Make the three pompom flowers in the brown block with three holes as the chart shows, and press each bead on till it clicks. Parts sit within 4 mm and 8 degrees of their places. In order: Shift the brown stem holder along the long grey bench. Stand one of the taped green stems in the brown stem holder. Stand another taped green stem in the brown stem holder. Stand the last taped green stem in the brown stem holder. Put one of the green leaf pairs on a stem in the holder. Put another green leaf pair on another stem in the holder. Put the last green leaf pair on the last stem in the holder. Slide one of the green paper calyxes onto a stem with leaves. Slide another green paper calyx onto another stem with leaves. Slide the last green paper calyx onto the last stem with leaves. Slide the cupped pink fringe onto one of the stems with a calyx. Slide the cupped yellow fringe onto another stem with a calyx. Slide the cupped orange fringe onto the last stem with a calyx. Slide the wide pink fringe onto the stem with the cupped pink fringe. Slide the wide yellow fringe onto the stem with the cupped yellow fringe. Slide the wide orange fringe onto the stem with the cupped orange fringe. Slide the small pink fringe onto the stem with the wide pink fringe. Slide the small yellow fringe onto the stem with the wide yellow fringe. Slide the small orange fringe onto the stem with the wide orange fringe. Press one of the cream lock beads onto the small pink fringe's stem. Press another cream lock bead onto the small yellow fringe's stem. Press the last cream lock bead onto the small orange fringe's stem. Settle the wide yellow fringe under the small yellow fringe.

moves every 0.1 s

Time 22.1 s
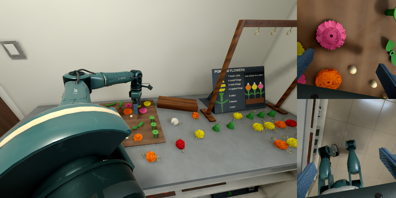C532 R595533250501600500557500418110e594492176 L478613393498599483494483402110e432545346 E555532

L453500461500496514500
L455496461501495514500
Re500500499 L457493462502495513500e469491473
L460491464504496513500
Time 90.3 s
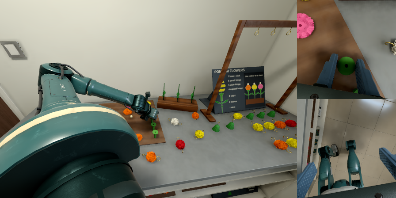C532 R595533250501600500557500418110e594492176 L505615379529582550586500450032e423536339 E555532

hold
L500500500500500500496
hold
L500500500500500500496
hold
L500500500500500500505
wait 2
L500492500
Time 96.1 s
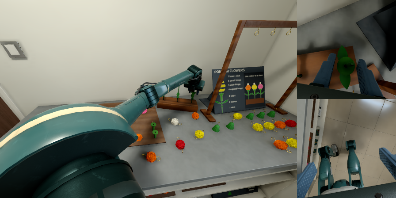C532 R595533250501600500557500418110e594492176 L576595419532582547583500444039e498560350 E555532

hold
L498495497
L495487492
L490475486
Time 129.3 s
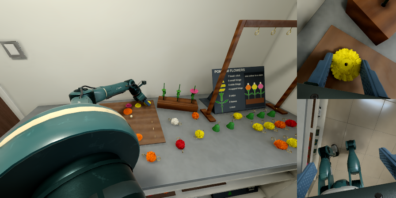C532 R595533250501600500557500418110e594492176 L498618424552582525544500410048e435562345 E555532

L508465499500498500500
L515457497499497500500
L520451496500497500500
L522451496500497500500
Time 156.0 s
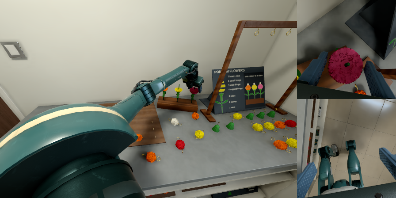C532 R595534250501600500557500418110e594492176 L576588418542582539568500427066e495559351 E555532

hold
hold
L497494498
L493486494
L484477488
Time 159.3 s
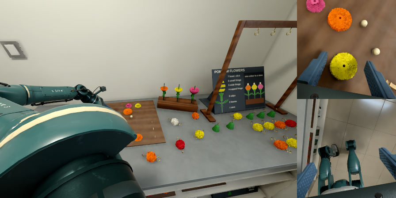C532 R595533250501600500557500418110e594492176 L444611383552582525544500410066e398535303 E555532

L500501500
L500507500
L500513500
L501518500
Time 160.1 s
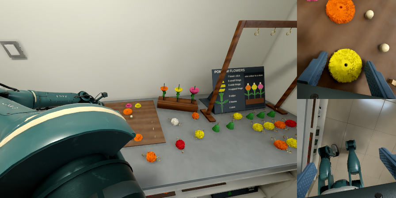C532 R595533250501600500557500418110e594492176 L444621383552582525544500410066e398539306 E555532

L500503500
hold
L500500500500500500497
hold
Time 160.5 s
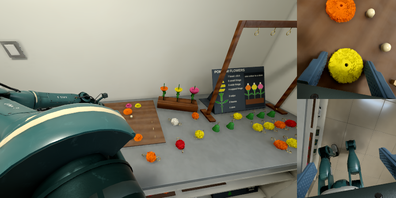C532 R595533250501600500557500418110e594492176 L444622383552582525544500410062e399539306 E555532

L500500500500500500497
hold
L500500500500500500497
hold
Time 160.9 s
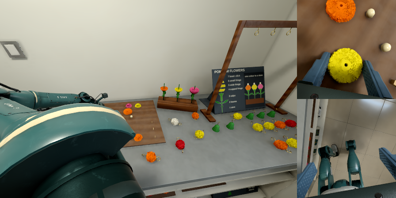C532 R595533250501600500557500418110e594492176 L444622383552582525544500410057e399539306 E555532

L500500500500500500497
hold
L500500500500500500497
L500500500500500500497
L500500500500500500497
L500500500500500500497
hold
L500498500500500500497
L500489500
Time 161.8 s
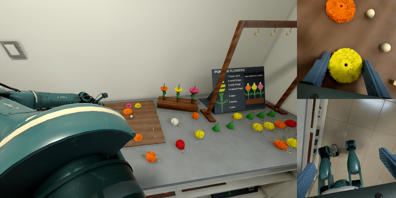C532 R595533250501600500557500418110e594492176 L444621383552582525544500410056e399539306 E555532

L504478501
L518471506
L534468512
L545468515e510487519
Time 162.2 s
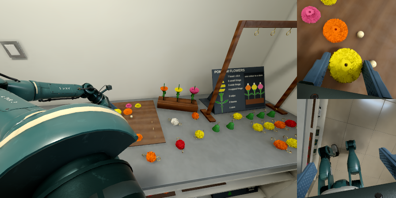C532 R595533250501600500557500418110e594492176 L453609386551582525544500410056e400533308 E555532

L547469516
L547470516
L547471516
L548470516
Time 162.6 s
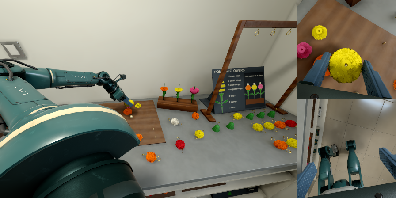C532 R595533250501600500557500418110e594492176 L473596393551582525544500410056e406529318 E555532

L547470516500500499500
L548470516
L547471516e520512528
L548472517e524519531
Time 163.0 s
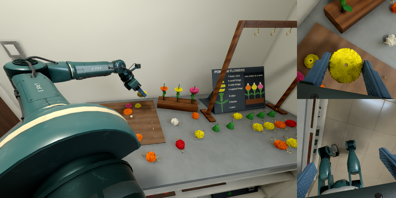C532 R595533250501600500557500418110e594492176 L493584400551582525544500410056e414531329 E555532

L549474517500501500500
L551479517
L552484518
L554489519
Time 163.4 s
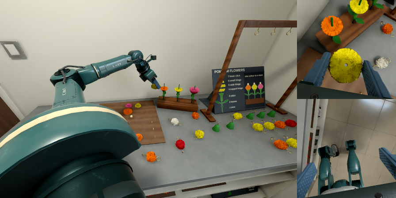C532 R595533250501600500557500418110e594492176 L514575408551582524543500410056e429542344 E555532

L554493519
L554497519e558520523
L552499518
L541499514
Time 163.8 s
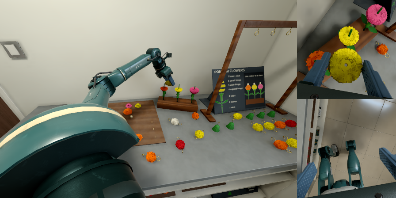C532 R595533250501600500557500418110e594492176 L536574415551582524543499410056e453552354 E555532

L529500510
L514500506
hold
hold
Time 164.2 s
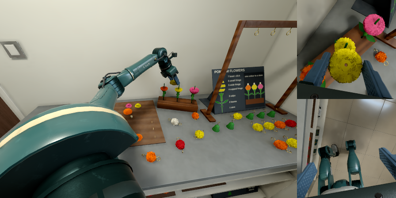C532 R595533250501600500557500418110e594492176 L542574417551582525544500410056e462553355 E555532

hold
hold
hold
L506500504500500499500
L514501508
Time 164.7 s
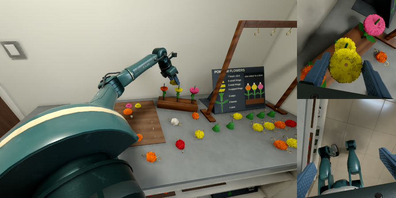C532 R595533250501600500557500418110e594492176 L542574418552582525544500410056e462553355 E555532

L521502512
L522502512500499500500
L517504509
L510508506
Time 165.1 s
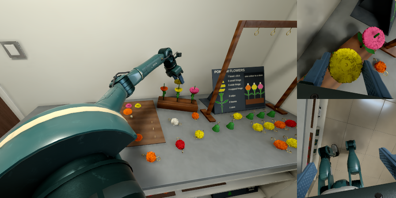C532 R595533250501600500557500418110e594492176 L550575422552582525544499410056e473552356 E555532

L504511503
L501512501
L502516499
L503519500
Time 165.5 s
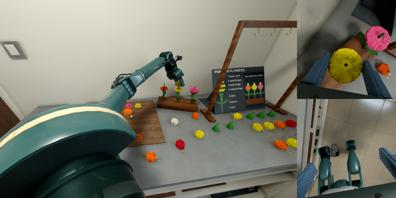C532 R595533250501600500557500418110e594492176 L552581423552582525544500410056e474554356 E555532

L503520500
L503517500
L502511499
hold
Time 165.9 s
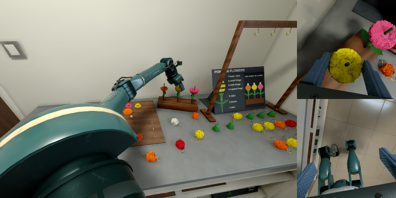C532 R595533250501600500557500418110e594492176 L553587423552582525544500410056e474557355 E555532

hold
hold
L500501500500500500509
hold
hold
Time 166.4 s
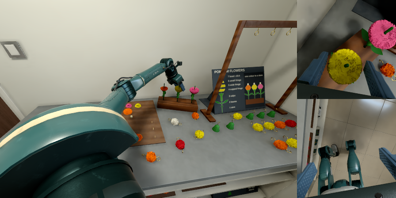C532 R595533250501600500557500418110e594492176 L553588423552582525544500410065e474557355 E555532

hold
L497494499
L491486496
L480477492
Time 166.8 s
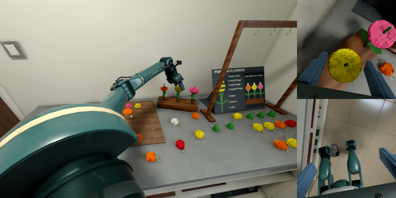C532 R595533250501600500557500418110e594492176 L551585422552582525544500410065e472556355 E555532

L468470488
L457474487
L449486487
L444497488
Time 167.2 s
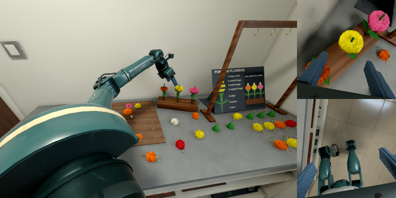C532 R595533250501600500557500418110e594492176 L535576417552581526545500410065e454553354 E555532

L443501488
L443503488
L443507488
L444513489
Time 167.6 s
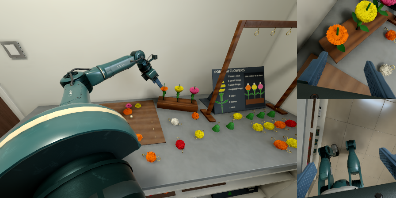C532 R595533250500600500557500418110e594492176 L511577412552581526544500410065e431544345 E555532

L446519489
L449526490e471473473
L453532491e478483477
L457537492e483490481
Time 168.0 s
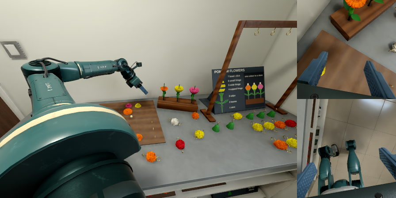C532 R595533250501600500557500418110e594492176 L490587408552581525544500410065e417532334 E555532

L457539492e486494484
L458540492e488498486
L459540492500500501500e490503489
L465534493
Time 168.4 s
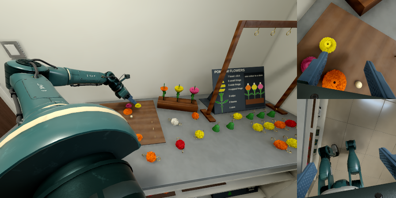C532 R595533250501600500557500418110e594492176 L472604404552581525544499410065e412531328 E555532

L473526495
L485515496
L493507498
hold
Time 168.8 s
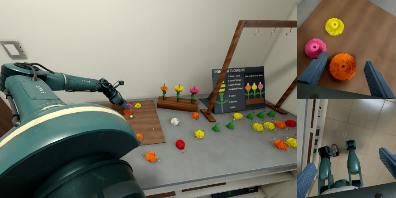C532 R595533250501600500557500418110e594492176 L465611402552582525544500410065e411533326 E555532

hold
hold
L501507500
L501514500
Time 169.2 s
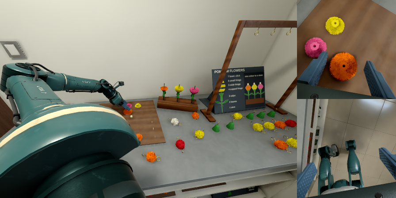C532 R595533250501600500557500418110e594492176 L464613402552582525544500410065e411533327 E555532

L501519500500500501500
L500519500
L500517500
L500514500
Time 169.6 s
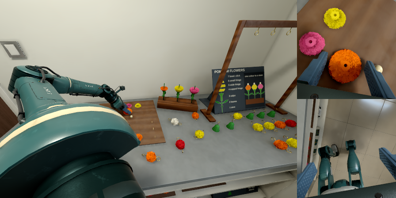C532 R595533250501600500557500418110e594492176 L465620402551582525544500410065e413536329 E555532

hold
L500502500
L500500500
L500500500500499500497
hold
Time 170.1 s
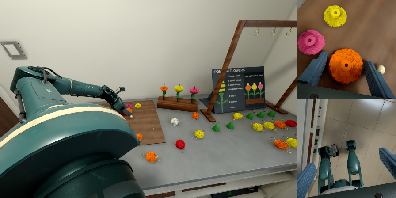C532 R595533250501600500557500418110e594492176 L465621402551582525544500410063e413536330 E555532

L500500500500500500497
hold
L500500500500500500497
hold
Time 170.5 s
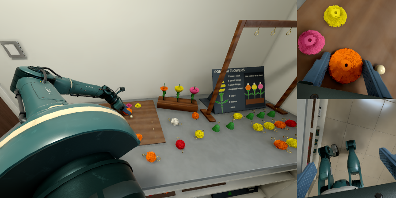C532 R595533250501600500557500418110e594492176 L465621402551582525544500410057e413536330 E555532

L500500500500500500497
hold
L500500500500500500497
hold
L500500500500500500497
L500500500500500500497
L500500500500500500497
hold
L500500500500500500497
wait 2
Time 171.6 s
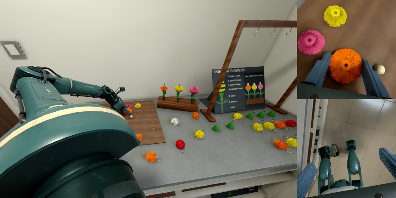C532 R595533250501600500557500418110e594492176 L465621402551582525544500410054e413536330 E555532

L500490500
L503478501
L512467504
L523461508
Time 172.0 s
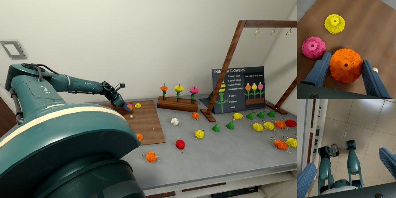C532 R595533250501600500557500418110e594492176 L467614403551582526544500410054e412533328 E555532

L532458512
L534459513
L535459513
L535459513500500499500e510508512
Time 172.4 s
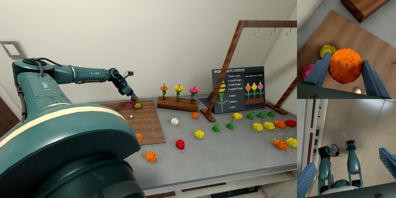C532 R595533250501600500557500418110e594492176 L480596408551582525544500410054e416531332 E555532

L535459513
L536459514
L539464515
L543470516
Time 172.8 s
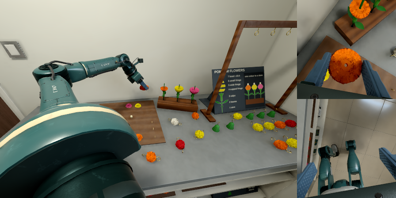C532 R595533250501600500557500418110e594492176 L495579414551582526544500410054e423538340 E555532

L546481518
L547491518500501500500
L539497514
L527499510
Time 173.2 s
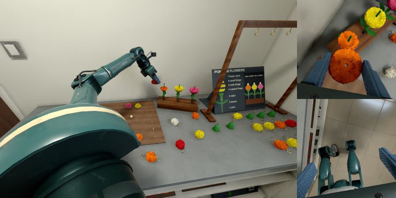C532 R595533250501600500557500418110e594492176 L514574421551582524544499410054e442550350 E555532

L513500505
hold
hold
L500500500
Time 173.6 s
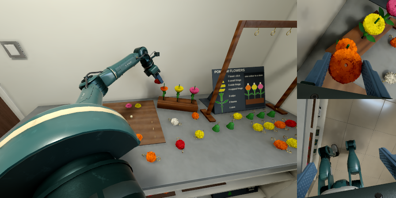C532 R595533250501600500557500418110e594492176 L517574422551582525544500410054e445551352 E555532

L501500501
L507500503
L513501506
L519501509
